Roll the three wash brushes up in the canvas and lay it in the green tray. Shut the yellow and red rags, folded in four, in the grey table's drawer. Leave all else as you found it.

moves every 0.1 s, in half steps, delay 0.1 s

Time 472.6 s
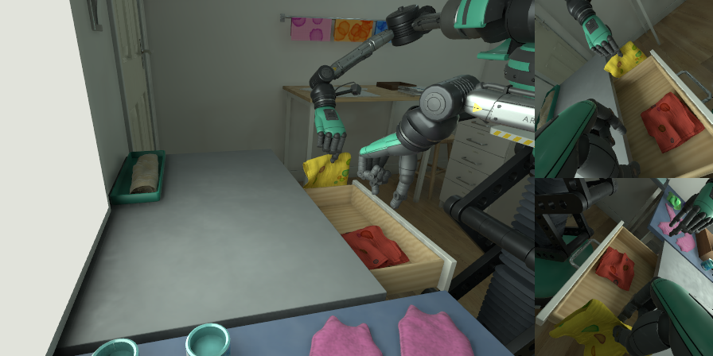C523 R547576464499600510523510403000t515537623i517554624m507545563r490543556l478542551e603489521 L556565386499600500534500406026t515481624i515425625m506457575r490460567l479461560e612518295

R506506475504500503500
R506506475
R507506474503500501500
R506508477504500500500
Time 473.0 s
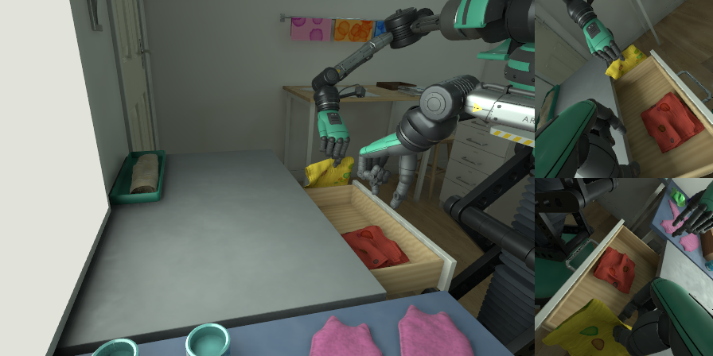C523 R548577459497599512523512403000t515537623i517554624m507545563r490543556l478542551e602491521 L556565386499600500534500406026t515481624i515425625m506457575r490460567l479461560e612518295

R506510477
R506510477504500500500
R506512477505500502500
R506514479
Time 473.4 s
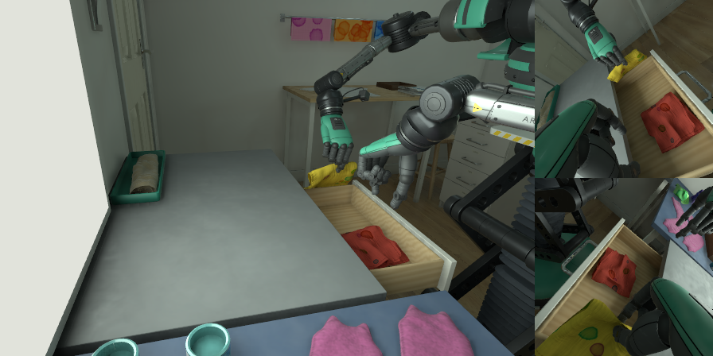C523 R550579454497599515523515404000t515537623i517554624m507545563r490543556l478542551e600494519 L556565386499600500534500406026t515481624i515425625m506457575r490460567l479461560e612518295

R504516480503500501500
R506516479503500501500
R506514479505500502500
R506514479
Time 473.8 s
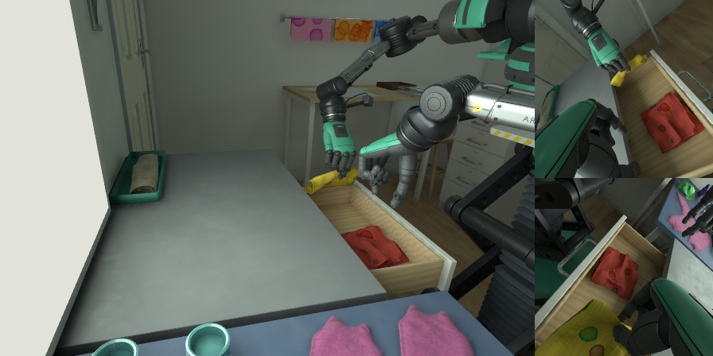C523 R551583450496598518522518404000t515537623i517554624m507545563r490543556l478542551e598497518 L556565386499600500534500406026t515481624i515425625m506457575r490460567l479461560e612518295

R504516480503500501500
R505518482505500502500
R505518482505500502500
R505516482505500502500e487510491
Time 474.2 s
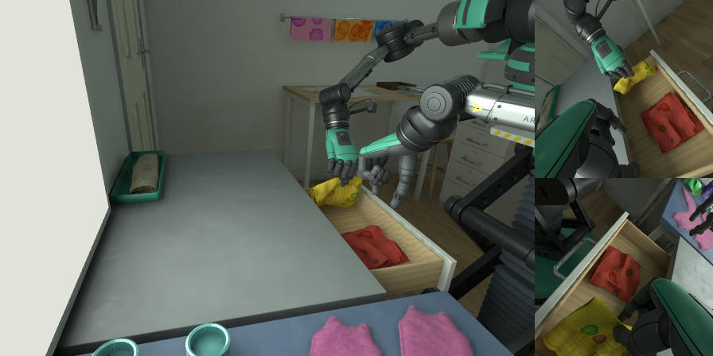C523 R551586446495598521522522405000t515537623i517554624m507545563r490543556l478542551e595501516 L556565386499600500534500406026t515481624i515425625m506457575r490460567l479461560e612518295

R506518484505500502500
R505518482505500502500
R506520484505500502500
R504520485505500502500
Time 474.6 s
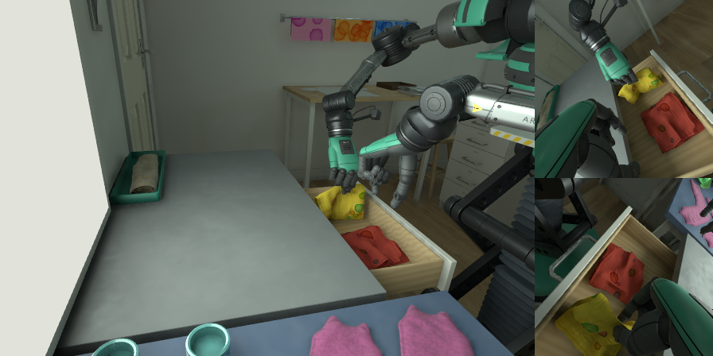C523 R552590443494597525522526406000t515537623i517554624m507545563r490543556l478542551e593504514 L556565386499600500534500406026t515481624i515425625m506457575r490460567l479461560e612518295

R504520485505500502500
R504522485507500501500
R505522487507500501500
R505522487507500501500
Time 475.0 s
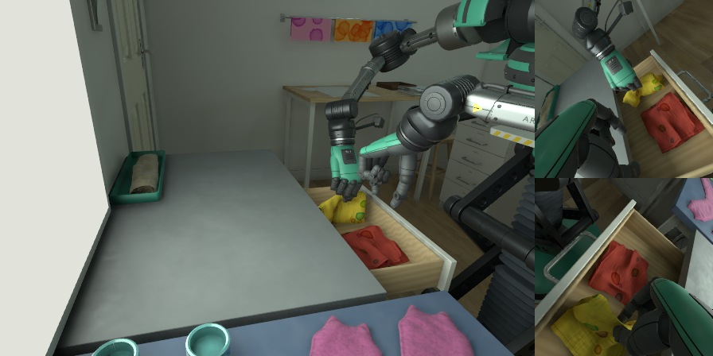C523 R553595440494595529522530407000t515537623i517554624m507545563r490543556l478542551e590508511 L556565386499600500534500406026t515481624i515425625m506457575r490460567l479461560e612518295

R503522488508500503500
R503522488508500503500
R505522487508500503500
R504522489508500503500
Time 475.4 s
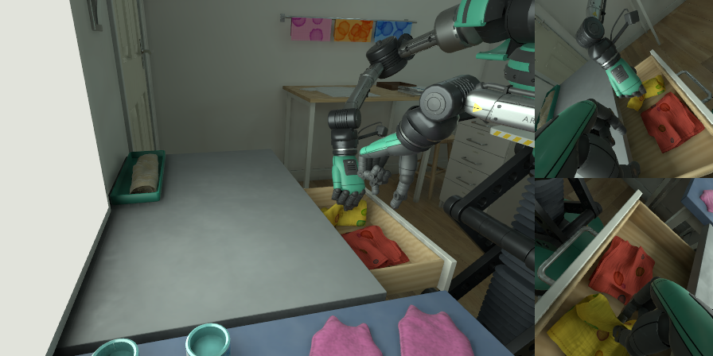C523 R554599438492593535521536409000t515537623i517554624m507545563r490543556l478542551e588512507 L556565386499600500534500406026t515481624i515425625m506457575r490460567l479461560e612518295

R504520489507500501500
R503516492505500502500
R502510495
hold
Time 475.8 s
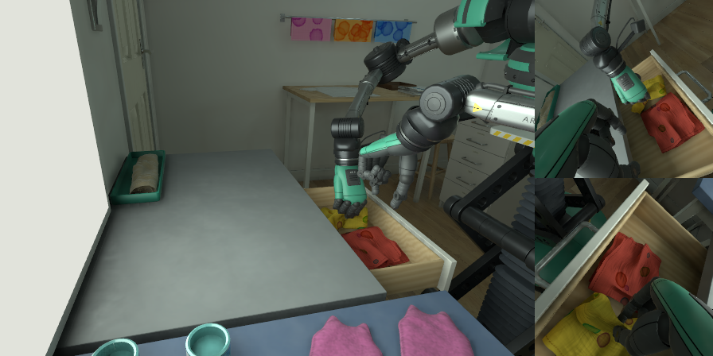C523 R554604436491592539521540411000t515537623i517554624m507545563r490543556l478542551e587515505 L556565386499600500534500406026t515481624i515425625m506457575r490460567l479461560e612518295

hold
R500500500502500499500
hold
R500500500500500500500
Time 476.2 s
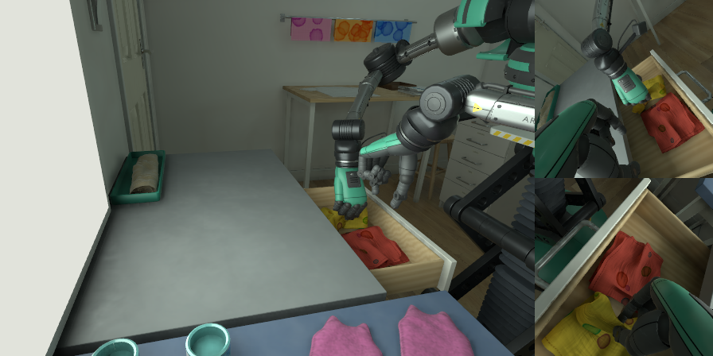C523 R554604436491591540521541411000t515537623i517554624m507545563r490543556l478542551e587515504 L556565386499600500534500406026t515481624i515425625m506457575r490460567l479461560e612518295

hold
R500498500
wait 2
R501500497
R502502495503500501500
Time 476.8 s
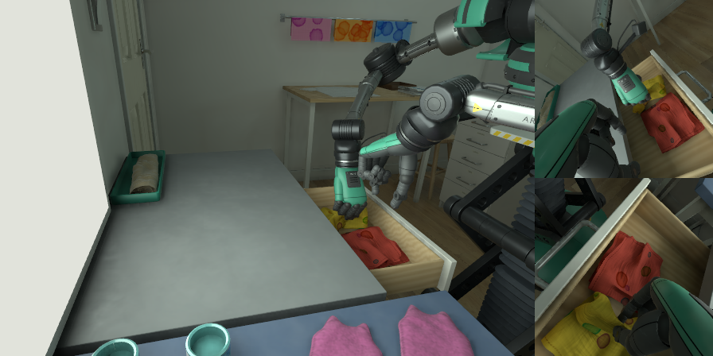C523 R554604436491591540521541411000t515537623i517554624m507545563r490543556l478542551e587515504 L556565386499600500534500406026t515481624i515425625m506457575r490460567l479461560e612518295

R503502492
R503502488504500500500
R504502485505500502500
R504502485505500502500
